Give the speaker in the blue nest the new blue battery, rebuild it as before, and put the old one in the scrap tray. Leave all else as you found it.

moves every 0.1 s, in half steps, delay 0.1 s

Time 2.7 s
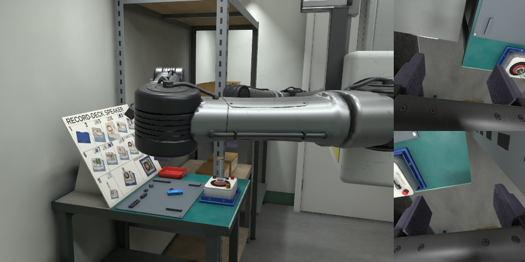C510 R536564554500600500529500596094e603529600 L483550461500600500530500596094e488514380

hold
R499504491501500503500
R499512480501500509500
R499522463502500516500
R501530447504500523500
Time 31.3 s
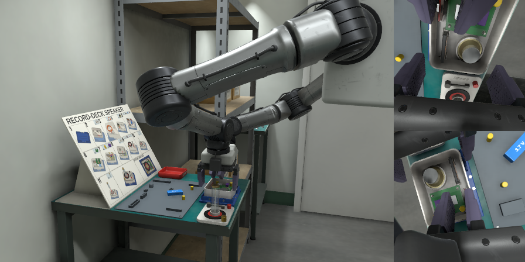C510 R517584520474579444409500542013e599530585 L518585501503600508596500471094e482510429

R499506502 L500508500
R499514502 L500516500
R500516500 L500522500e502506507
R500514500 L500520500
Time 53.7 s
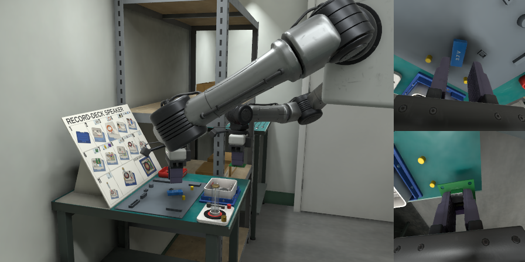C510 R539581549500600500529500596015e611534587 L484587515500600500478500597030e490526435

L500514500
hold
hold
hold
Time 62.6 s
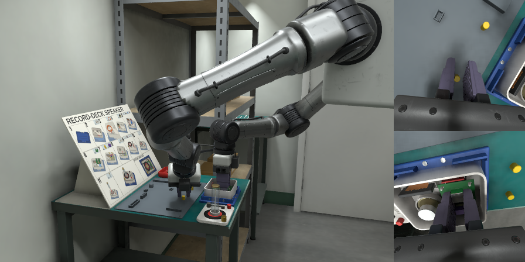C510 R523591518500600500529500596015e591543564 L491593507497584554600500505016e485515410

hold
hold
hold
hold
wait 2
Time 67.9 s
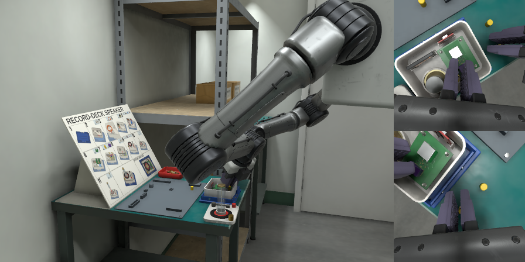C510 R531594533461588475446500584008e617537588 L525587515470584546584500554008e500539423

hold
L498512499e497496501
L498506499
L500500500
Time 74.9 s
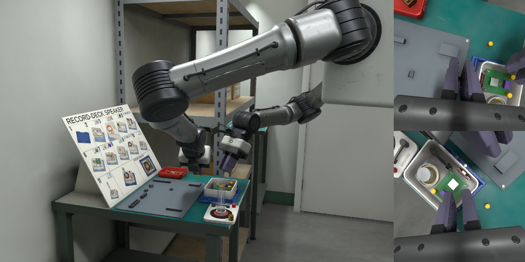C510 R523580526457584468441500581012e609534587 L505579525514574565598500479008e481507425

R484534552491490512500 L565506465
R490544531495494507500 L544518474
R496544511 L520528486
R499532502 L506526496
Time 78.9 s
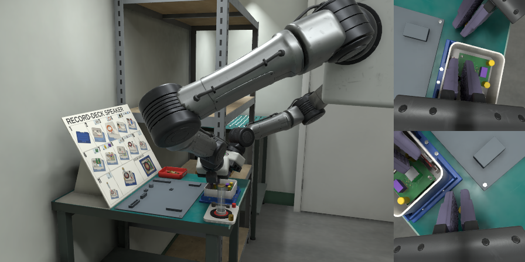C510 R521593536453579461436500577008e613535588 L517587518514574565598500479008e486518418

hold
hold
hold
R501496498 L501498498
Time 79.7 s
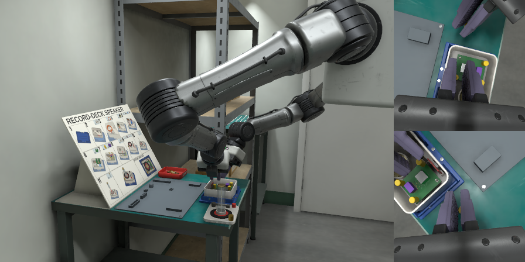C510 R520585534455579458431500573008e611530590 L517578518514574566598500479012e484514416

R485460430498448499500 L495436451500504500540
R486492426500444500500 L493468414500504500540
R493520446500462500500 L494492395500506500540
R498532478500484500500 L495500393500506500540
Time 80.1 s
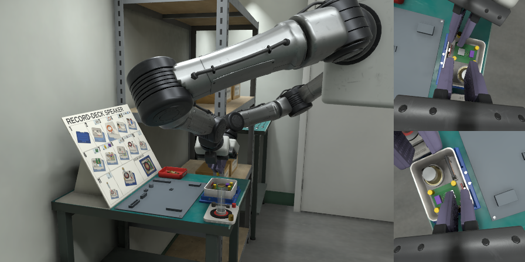C510 R517580521472579445411500545008e601527588 L516568505516574565597500476024e483506406

R501524498 L495502397501504498540e520454409
L495504397501504498540
L491514398498504499540
R500500500 L490528404498504499540
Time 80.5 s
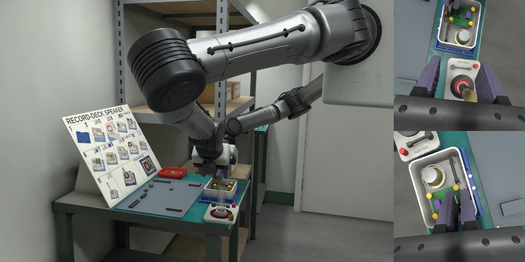C510 R517584520474579444409500542008e598529585 L514570479519574564596500472063e489494381

L492544422500504500500
L491558441
L490558460
L492548476
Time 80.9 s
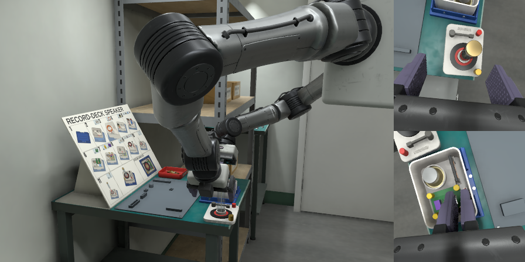C510 R517584520474579445409500543008e599529585 L512579466520574564596500471094e492492375

L496528488
hold
hold
hold
R498508499 L511500504500498500500
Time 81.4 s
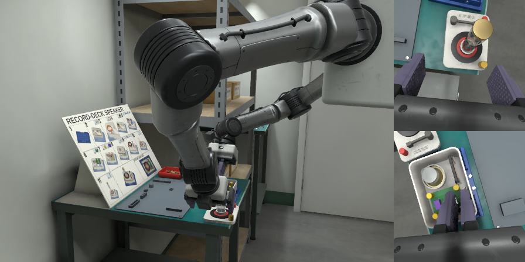C510 R517584520474579445410500543008e599529585 L511584464520574564596500471094e492494376

R498514499 L519500505500494500500
R501512498 L523500502500492500500
L518500503500492500500
L509500504
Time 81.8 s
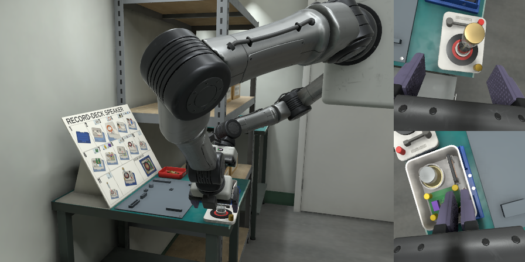C510 R517586520474579445410500543008e598530584 L515584464518574565597500474094e495498372

hold
R500500500
hold
hold
R500506500 L502508505
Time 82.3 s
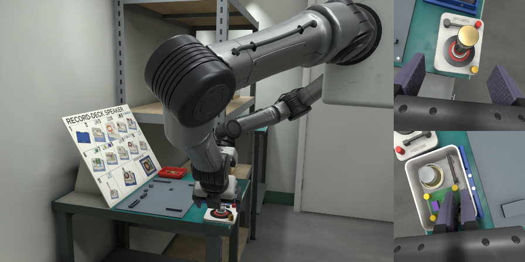C510 R517586520474579445410500543008e598530584 L516584465516574565597500476094e496500371

R500512500 L503516510
R500514500 L504520512
R500518500500500500500 L503522514
R500518500 L504522517
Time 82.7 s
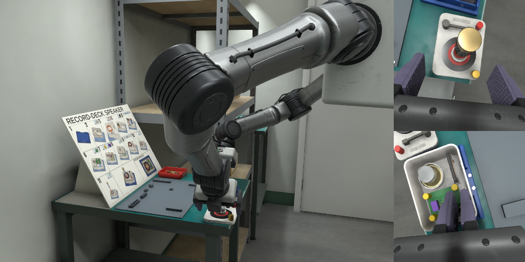C510 R517587520474579444409500542008e598531584 L517588468516574565597500476094e496504374

L505522519
L504520519
L502518516
L501510509
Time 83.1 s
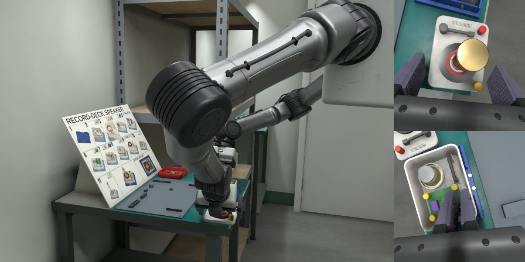C510 R517587520474579444409500542008e599531584 L518593471516574565597500476094e496508377

hold
hold
L499500497500500500479
hold
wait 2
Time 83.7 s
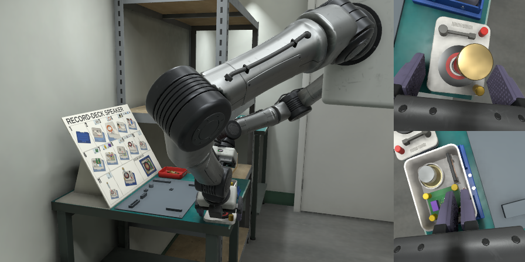C510 R517587520474579444409500542008e599531584 L518594472516574565597500476094e496510378

hold
hold
hold
hold
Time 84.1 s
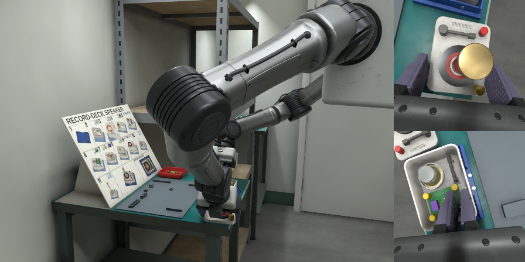C510 R517587520474579444409500542008e599531584 L518594472516574565597500476085e496510378

hold
hold
hold
hold
L499498497
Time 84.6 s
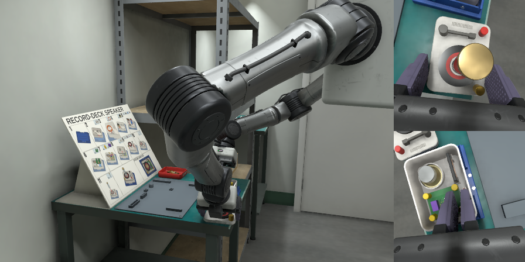C510 R517587520474579444409500542008e599531584 L518594472516574565597500476085e496510378

hold
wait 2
R500512500
R500506500
R500500500
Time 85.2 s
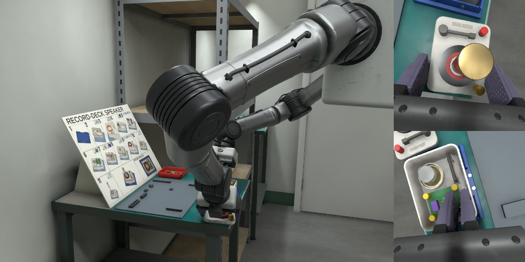C510 R517587520474579444409500542008e599531584 L518593472516574565597500476085e496510378

R500496500
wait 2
R500496500500500500510
R500496500500500500504
hold
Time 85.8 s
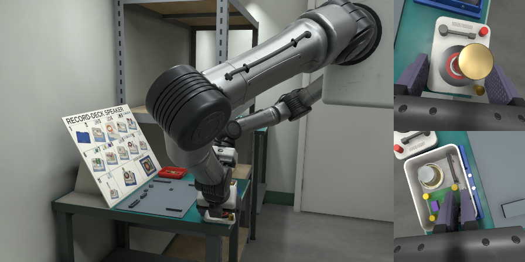C510 R517587520474579445410500543008e599531584 L518593472516574565597500476085e496510378

hold
R499492504 L500490500
R499482502 L499472502
R506468500 L500454504
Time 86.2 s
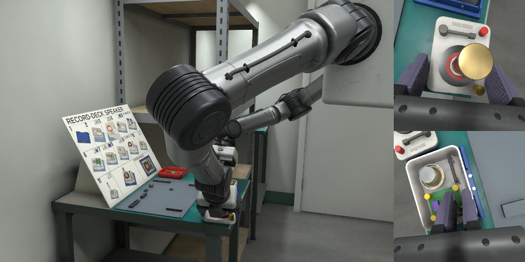C510 R517586520474579444410500543012e599530584 L518592472516574565597500476085e496509378

R516456502500498500500e508476523 L501442509
R524458505500498500488e513474527 L501450530500502500500
R528474505500498500500 L502472565
R524488505 L505488588500504500500
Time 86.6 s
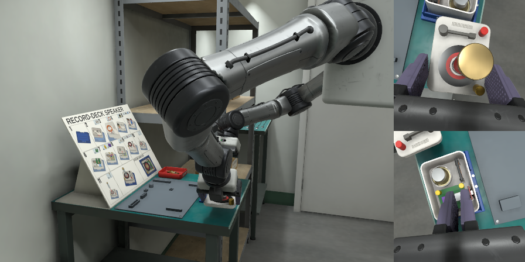C510 R520577520474579444409500542003e600526589 L518582474516574565597500475085e494504377

R514496503498498499500 L505496597500504500500
L503498596500504500500
L503500591500504500500
L503502576
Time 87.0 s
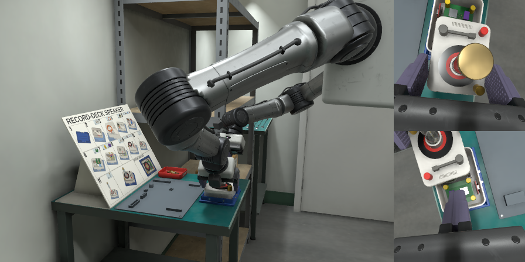C510 R523576521475579444409500541000e603525590 L519580495519575564596500472085e489512394

R500500500 L502506550502502501500
L501506524
L502502507
hold
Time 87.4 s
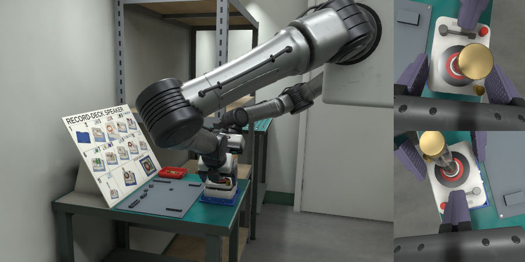C510 R523576521475579443409500541000e603525590 L519581507520574564596500471085e487516405

L500500500
hold
hold
R500512500 L500508500
R500522500 L499516502
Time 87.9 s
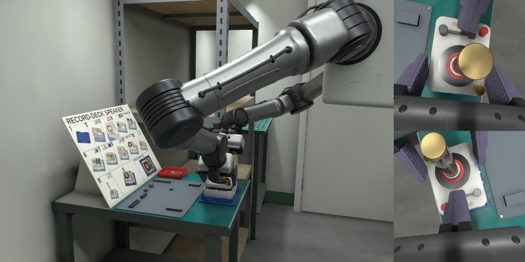C510 R523576521475579443409500541000e603525590 L519581507520574564596500471085e487516405

R501526498 L502512501
R500522500
R500514500
hold
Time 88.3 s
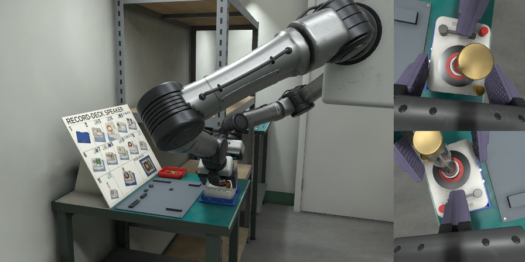C510 R523581521475579443409500541000e603527589 L520583507519574564596500471085e487517406

L500500500
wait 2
R498506499 L500506500
R498512499 L500512500
R500514500 L500518500
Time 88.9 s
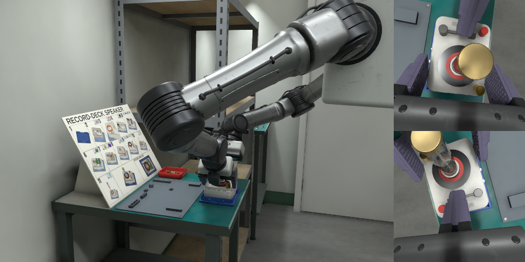C510 R523582521475579443409500541000e603528588 L520584507520574565596500471085e487517406

R500514500 L500522500
R500514500 L500522500
hold
hold
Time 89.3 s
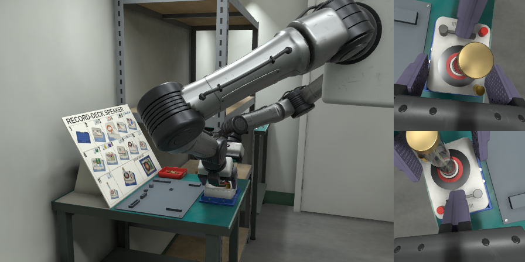C510 R523583521475578443409500541000e603528588 L520584507520573565596500471085e488517406

R500500500 L500514500497500501500e496500509
R502486501 L500508500
R502474501 L500502500
R500470500 L500496500
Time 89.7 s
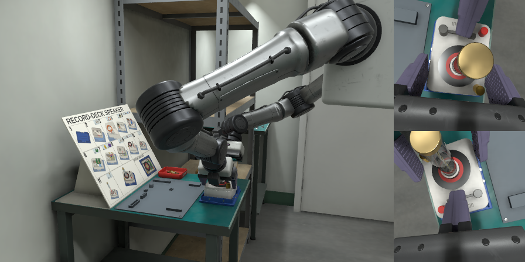C510 R523581521475579443409500541000e603528589 L520584507520574565596500471085e487517407

R500480500 L500494500
hold
hold
hold
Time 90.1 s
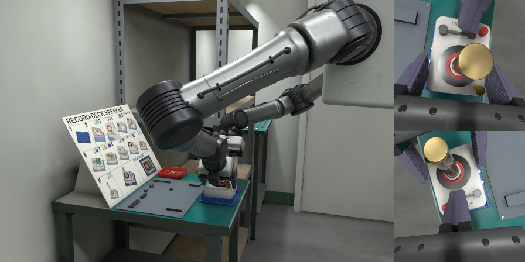C510 R523577521475579443409500541000e603526590 L520584507520574564596500471085e487517407

L500494500500500500510
hold
hold
hold
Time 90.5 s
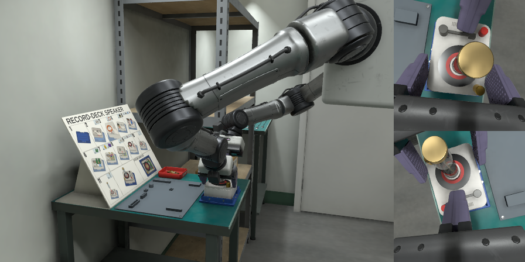C510 R523577521475579443409500541000e603526590 L520583507520574564596500471087e487516407

hold
hold
R506496507503504499540 L498492493497500501500
R514488518508508497540 L494476483496500500500
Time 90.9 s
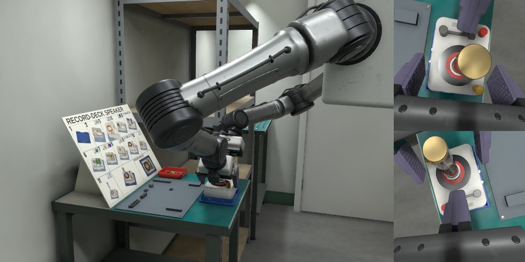C510 R523577521475579444409500541000e603526590 L520583507520574564596500471094e487516407

R523476535511514494540 L489464468493500502500
R532464549516520491540 L485458451490500503500
R537462549517522489540 L480454434488500504500
R529472537514516492540 L477452420488500504500
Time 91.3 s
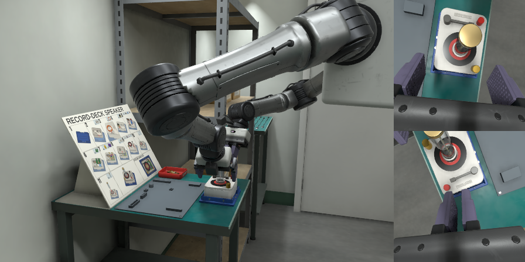C510 R529571530473585455415500552015e608522595 L517574499518578559596500471094e485509401

R515484521508510495540 L477456422488500504500
R505494508503504497540 L481466439489500502500
R501498503500500500540 L489480463
R501500503500500500540 L495492485497502501500
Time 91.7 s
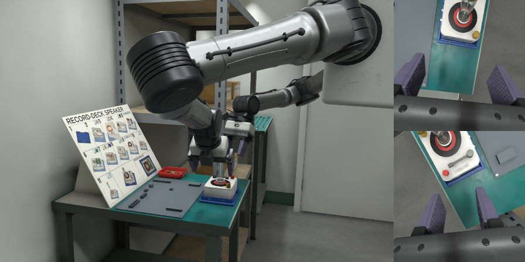C510 R532568533473588461418500558051e611518599 L512566484516584553596500471094e487497387

R500502500500500500538
L501500503500500500500
R500500500
L500500500
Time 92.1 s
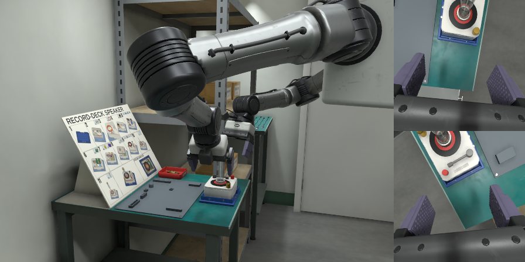C510 R532568534473588461418500558087e611518599 L512565483516584552596500470094e487496385

hold
R496504494497498501460 L503506510503500499500
R486510482495492502460e484504492 L508518529507500498500
R476520467489486506460e475512482 L513530548510500497500
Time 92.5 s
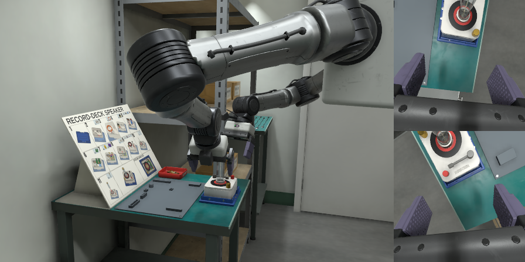C510 R532569533473587460417500556094e611518598 L513566484517583553596500470094e487496386

R464528454484480509500 L517538562512500496500
R464530449483478511460 L520542566515500495500
R473522459486482509460 L519542561514500497500
R484514475492490505460 L516536551510498497500
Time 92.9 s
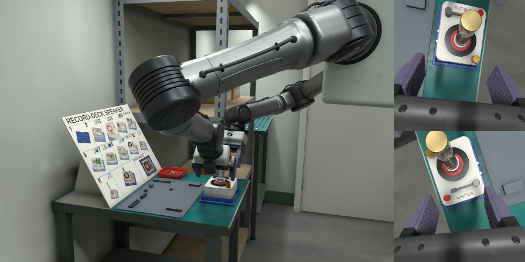C510 R524575522475580445409500542060e603524591 L517576499519576562595500470094e486509399

R493506491497496503460 L513532539505498498500
R497500497499500502460 L506528528
R500500500500500500460 L507526522
R502500501500500500467 L506520517
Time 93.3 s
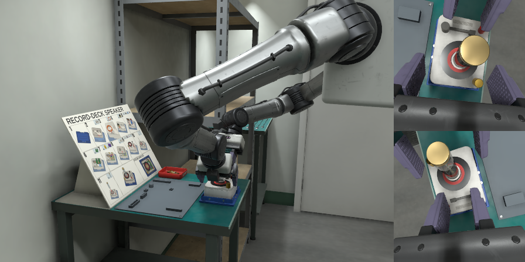C510 R523576521475579444409500541024e602525590 L519582506520575564596500471094e487516405

hold
R500500500
L499500497502500501479
hold
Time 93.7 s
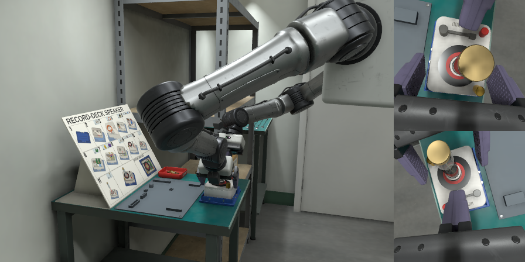C510 R523576521474579444409500541000e603525590 L519584507520574564596500471094e487517407

L500500500
hold
hold
hold
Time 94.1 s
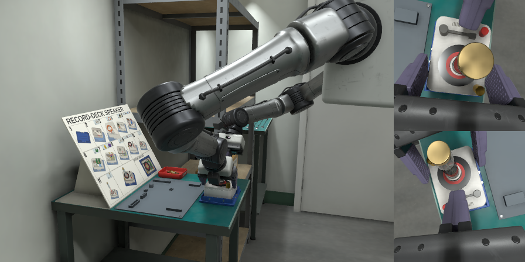C510 R523576521474579444409500541000e603525590 L519584507520574564596500471086e487517406

hold
hold
R500514500 L500502500
R499528502 L500506500
R500530500 L500510500
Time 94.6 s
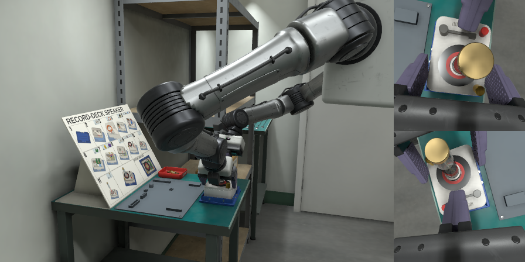C510 R523579521475579444409500541000e603526589 L519584507520574565596500471085e487517406

R500526500 L500512500
R500522500 L500516500e496500509
R501518503 L500518500497500501500e498502510
hold
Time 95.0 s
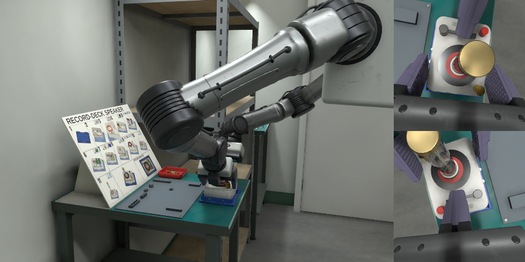C510 R523583521474578443409500541000e603528588 L520584507520574565596500471085e487517406

R502512501501500498500
hold
hold
R502498501 L500512500
